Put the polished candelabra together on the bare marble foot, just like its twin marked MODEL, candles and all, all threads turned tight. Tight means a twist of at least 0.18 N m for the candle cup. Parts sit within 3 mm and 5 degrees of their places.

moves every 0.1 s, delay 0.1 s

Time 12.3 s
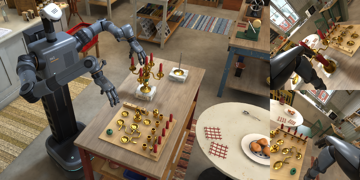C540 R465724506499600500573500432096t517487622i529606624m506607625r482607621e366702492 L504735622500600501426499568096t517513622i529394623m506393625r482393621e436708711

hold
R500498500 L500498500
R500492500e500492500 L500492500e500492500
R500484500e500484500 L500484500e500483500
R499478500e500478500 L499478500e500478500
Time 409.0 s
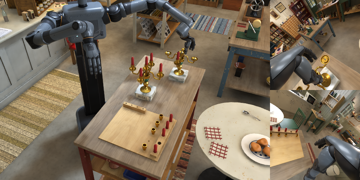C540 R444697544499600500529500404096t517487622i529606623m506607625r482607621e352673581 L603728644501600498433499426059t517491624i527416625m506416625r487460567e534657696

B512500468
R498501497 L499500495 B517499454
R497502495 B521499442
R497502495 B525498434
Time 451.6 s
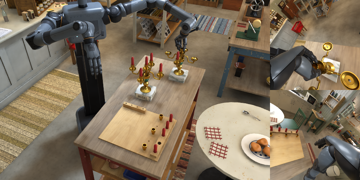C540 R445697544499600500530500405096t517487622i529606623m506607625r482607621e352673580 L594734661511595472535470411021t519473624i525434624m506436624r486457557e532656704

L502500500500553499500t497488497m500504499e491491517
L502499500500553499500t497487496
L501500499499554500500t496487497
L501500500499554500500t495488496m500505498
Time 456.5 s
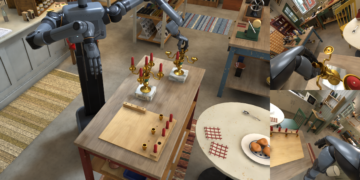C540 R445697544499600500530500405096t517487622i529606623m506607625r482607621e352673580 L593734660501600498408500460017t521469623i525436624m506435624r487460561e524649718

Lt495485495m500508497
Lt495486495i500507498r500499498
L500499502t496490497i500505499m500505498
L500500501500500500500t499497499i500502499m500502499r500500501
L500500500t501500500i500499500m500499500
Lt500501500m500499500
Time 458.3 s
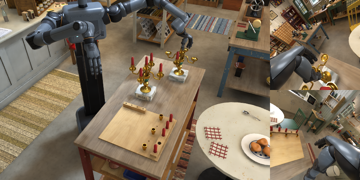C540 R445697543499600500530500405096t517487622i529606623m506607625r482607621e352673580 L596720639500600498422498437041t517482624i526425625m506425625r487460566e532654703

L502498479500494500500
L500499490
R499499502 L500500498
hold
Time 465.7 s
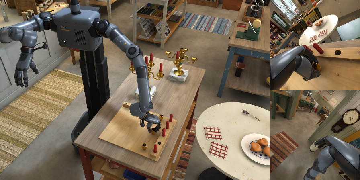C540 R359697516499600501473500404096t517487622i529606623m506607625r482607621e301673597 L531790504500600497404499470020t516473624i525437625m506436624r487460566e501692572

L500492500r500500497
L501483500m500508497r500500497
L504472501500498500500r500500497
L508463501500496500500r500500497
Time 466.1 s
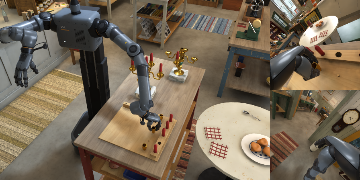C540 R359697516499600501472500404096t517487622i529606623m506607625r482607621e301673597 L531785504500600497405499470018t516471623i525437625m506436625r487460562e502690572

L512453501500494500500
L515445501500491500500r500499497
L518442501501490501500
L519443501501490501500
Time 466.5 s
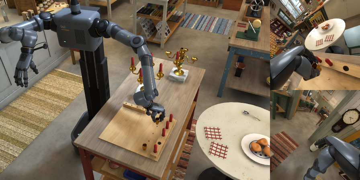C540 R359697516499600501472500404096t517487622i529606623m506607625r482607621e301673597 L537763504500600497408499460018t516471623i525437625m506436625r487460559e507679576

L519443501500490500500t503482495r500499499
L519444501500490500500
L518447501501491500500
L516452500501492500500r500499499
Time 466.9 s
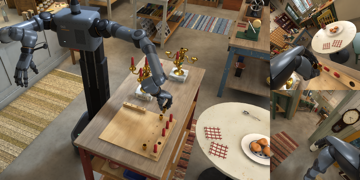C540 R359697516499600501473500404096t517487622i529606623m506607625r482607621e301673597 L545739505499600497415498447018t516471623i525437625m506436625r487458557e509670578

L514460500500493500500
L511467500500495499500
L509473501
L507480501500499500500
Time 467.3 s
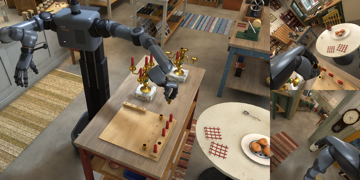C540 R359697516499600501473500404096t517487622i529606623m506607625r482607621e301673597 L551722505500600497420498439018t516471624i525437625m506436625r486458556e507666577

L504489501
hold
hold
hold
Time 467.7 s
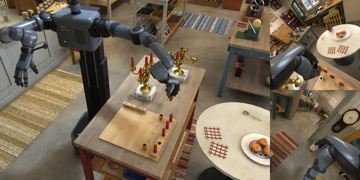C540 R359697516499600501473500404096t517487622i529606623m506607625r482607621e301673597 L552718505499600497421498439018t516471624i525437625m506436625r486458556e507664576

B499500503
L500499500 B495500513
B490500527
R503498502 L503499504 B486499542
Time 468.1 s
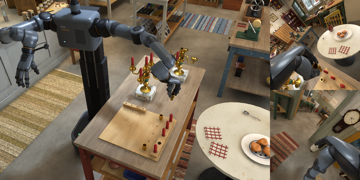C540 R362698516500600501475501403096t517487622i529606623m506607625r482607621e302673597 L556718509500600498422498437018t516471624i525437625m506436625r486458556e508664578

B482499553
L505500505 B478499562
R502499503 B475498567
B473498571
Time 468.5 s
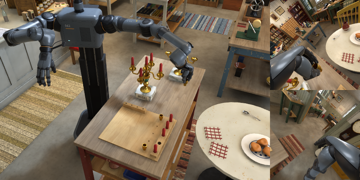C540 R390697519499600501492501400096t517487622i529606623m506607625r482607621e315673589 L582718546500600498434498425018t516471624i525437625m506436625r486458556e521664603

B473498571
B474498569
R499500500 B476498566
B478499560
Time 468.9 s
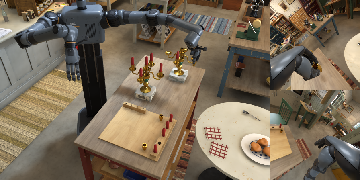C540 R423697531499600500514500401096t517487622i529606623m506607625r482607621e335673582 L605718600501600497452498412018t516471624i525437625m506436625r486458556e533664641

B481499551
R497500498 B485499540
L498499497 B490500528
L498499496 B495500514
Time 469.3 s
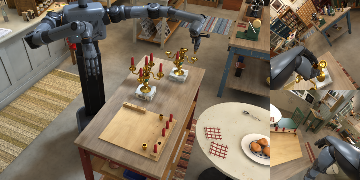C540 R443697543499600500528500404096t517487622i529606623m506607625r482607621e350673580 L613718638501600497466498406018t516471624i525437625m506436625r486458556e536664670

R498502496 L498499494
L499500495
hold
hold
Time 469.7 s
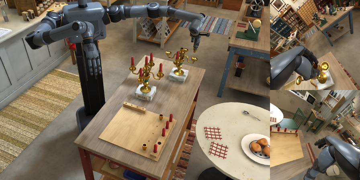C540 R444698543499600500529501404096t517487622i529606623m506607625r482607621e352673580 L613718639501600498467498406018t516471624i525437625m506436625r486458556e536664674

hold
L498501509500499500500 B500500500
L496502515500497500500
L495504524500492500500
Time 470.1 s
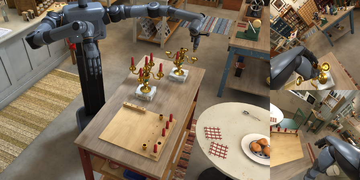C540 R445697543499600500529500404096t517487622i529606623m506607625r482607621e352673580 L613718642501600498468498405018t516471624i525437625m506436625r486458556e536664675

L494506533500487501500
L492508544500481501500
L490510551500478501500
L490512552500477501500
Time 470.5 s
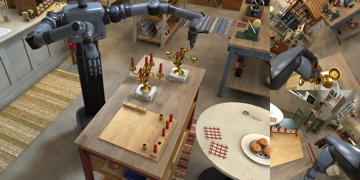C540 R444697543499600500529501404096t517487622i529606623m506607625r482607621e352673580 L610722657501600498490498401018t516471624i525437625m506436625r486458556e536663684

L491513548500478501500
L492514541500480501500
L493514534500483501500
L495515526500488501500
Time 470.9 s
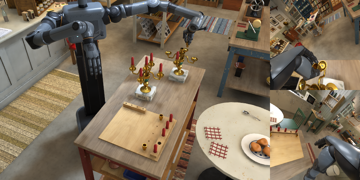C540 R444697543499600500529500404096t517487622i529606623m506607625r482607621e352673580 L607728677501600498522497402018t516471624i525437625m506436625r486458556e536663694

L497515519500492501500
L498512511
L498509505500498500500
L499505501
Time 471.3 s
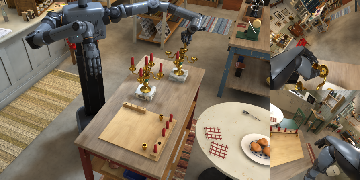C540 R445697543499600500529500404096t517487622i529606623m506607625r482607621e352673580 L606734684500600498532498405018t516471624i525437625m506436625r486458556e536664696

hold
hold
hold
L500501501
L500503501500500501500
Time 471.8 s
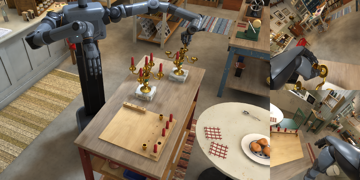C540 R444697543499600500529500404096t517487622i529606623m506607625r482607621e352673580 L606735684501600498533498405018t516471624i525437625m506436625r486458556e536665696

L500505501
L500507500
L500508500
L500507500
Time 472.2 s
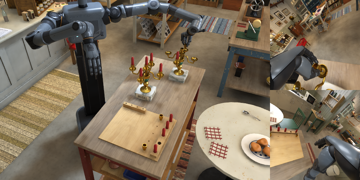C540 R444697543499600500529500404096t517487622i529606623m506607625r482607621e352673580 L606737685500600498533498405018t516471624i525437625m506436625r486458556e536666695

L499505500
L499503500
hold
hold
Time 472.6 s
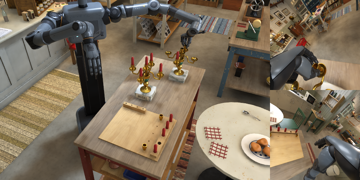C540 R444697543499600500529500404096t517487622i529606623m506607625r482607621e352673580 L606740685500600498533498405018t517471624i525437625m506436625r486458556e536667695

L500500500500511500500t502486496i499508497m500507497
L500500501499523500500t501495499i500503499m500502499
L499499501499532499500t499500500i500501500m500499500
L499499501499539498500i500501500m500500501
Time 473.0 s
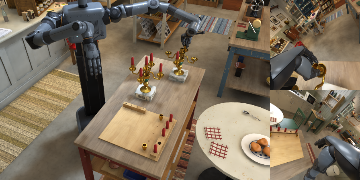C540 R445697543499600500529500404096t517487622i529606623m506607625r482607621e352673580 L606740684499600497516498401019t517471624i525437625m506436624r486458556e535663698

L499500500499545498500t500499500i500501500m500501500
L499500500499549499500i500501500m500501500
L499499500499547499500
L499500500499540498500t499497499e482480520
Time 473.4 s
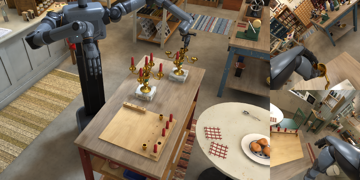C540 R444697543499600500529500404096t517487622i529606623m506607625r482607621e352673580 L606739684501600497451498413021t517473624i525436625m506436625r486458556e529650709

L499500499499524499500m500501499
Lt499496499i500502499
L501500500
Lt499496499i500503499m500502499
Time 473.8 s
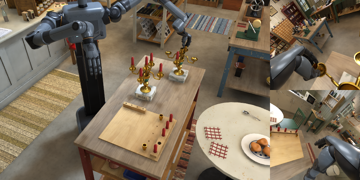C540 R444697543499600500529500404096t517487622i529606623m506607625r482607621e352673580 L605739684501600496422499438021t517473624i525435625m506435625r486458556e524645715

Lt500496499m500501499r500502510
Lt501493499i500504499m500502499r500502509
Lt501497500i500502500m500501500r500501503
Lt500501500i500499500m500500501r500498494
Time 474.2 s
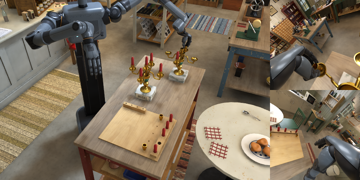C540 R444697543499600500529500404096t517487622i529606623m506607625r482607621e352673580 L606739684501600496422498437021t516473624i525436625m506435624r487460563e524645715

L500499500500499500500m500499500r500498492
Lt500502500i500498500m500498500
L500500500499491501500t500502500i500498500m500497500
L500501501496476505500t500503500i500497500m500497500
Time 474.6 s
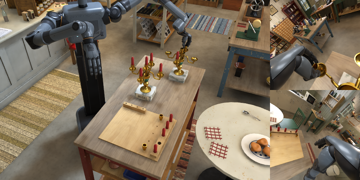C540 R444697543499600500529500404096t517487622i529606623m506607625r482607621e352673580 L606739684501600496423498437023t517474624i525434625m506434625r486458557e524645715

L501502502493463507500t500505500i501493500m500494500r500501504
L501503502492454506500r500502506
L500503503492450505500r500502508
L499502503491449503500
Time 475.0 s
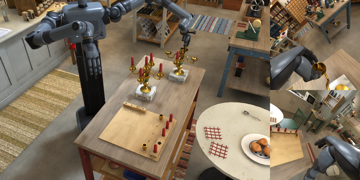C540 R444697543499600500529500404096t517487622i529606623m506607625r482607621e352673580 L606740684497599486465486408034t517478624i526428625m506429625r487459560e529651709

L498502503491448501500r500500504
L496502502492448499500
L496501501494449498500r500500502
L497500500498449500500i500501500
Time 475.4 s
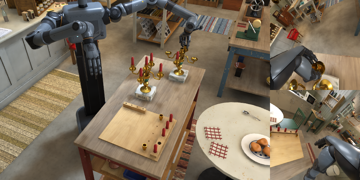C540 R444697543499600500529500404096t517487622i529606623m506607625r482607621e352673580 L606741685511596474540471413036t517479624i526427625m506427625r487460566e533658705

L498500499500449501500
L499501498501448502500
L499500498501448502500
L499500498501449502500
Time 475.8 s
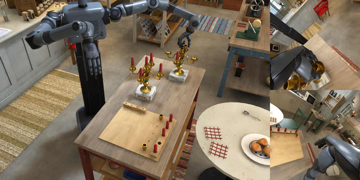C540 R444697543499600500529500404096t517487622i529606623m506607625r482607621e352673580 L605741685527596487590471468036t517480624i526428625m506427625r487460567e535664702

L499500498501449501500
L500500498501449501500
L501499498501449501500
L501499498500448501500
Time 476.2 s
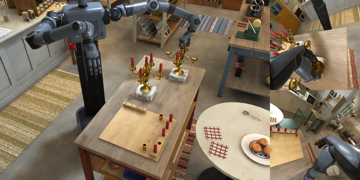C540 R444697543499600500529500404096t517487622i529606623m506607625r482607621e352673580 L605741685525596509587473542036t517480624i526428625m506427625r487460567e535667703

L501499498500448501500
L502500499501449502500
L502500500501448502500
L502499500501448501500
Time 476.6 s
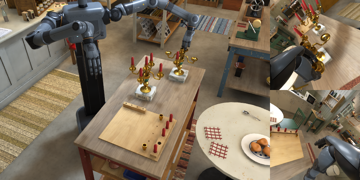C540 R444697543499600500529500404096t517487622i529606623m506607625r482607621e352673580 L606741684509597523532475591036t517480624i526428625m506427625r487460567e532660707

L502499500501449500500e487477512
L501500500501449501500
L501500500500449501500
L502499502501451501500
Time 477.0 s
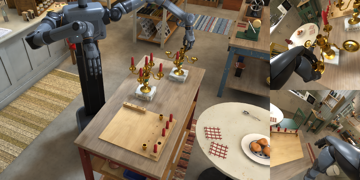C540 R444697543499600500529500404096t517487622i529606623m506607625r482607621e352673580 L606741684487597522458475587036t517480624i526428625m506427625r487460567e528651712

L501499501501457501500
L501500501501464501500
L501500500500475500500
L500500500500489500500
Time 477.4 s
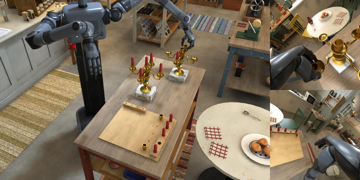C540 R444697543499600500529500404096t517487622i529606623m506607625r482607621e352673580 L606740685475596509414474544036t517480624i526428625m506427625r487460567e524644712

hold
L500499500500500500500
hold
hold
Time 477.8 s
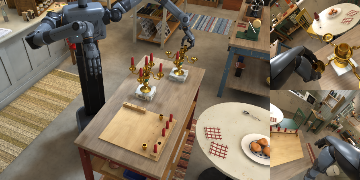C540 R444697543499600500529500404096t517487622i529606623m506607625r482607621e352673580 L606740684474596506410474535036t517480624i526428625m506427625r487460567e524643711

Lt500494500i499507500m500505500
L500500500500501500500
Lt500494500i499507500m500505500
L500500500500503500500i500502500
L499500499500513499500t501493498i500505498m500503498r500500499
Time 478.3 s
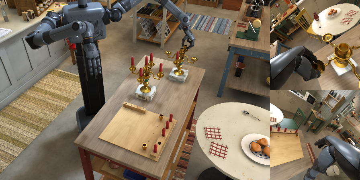C540 R444697543499600500529500404096t517487622i529606623m506607625r482607621e352673580 L606740684474596506410474536025t517475624i525434625m506432625r487460567e524643711

L499500499500526499500t501489497i499507498m500504498r500500497
L498500499499538499500t501493498i500505498m500502499
L498500499499547499500t500493499i500506499m500503500r500500497
L498500499499551499500t500492498m500504499r500500497
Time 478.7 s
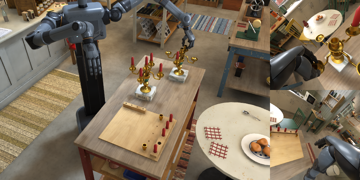C540 R444697543499600500529500404096t517487622i529606623m506607625r482607621e352673580 L606740684479597515428475565021t517472623i525435625m506434624r487460564e525646712

L498500500499553498500t500490498i499507499m500505499r500500497
L497500500499554498500t500489497r500500497
L497500501500554498500r500500497
L497501502500553499500
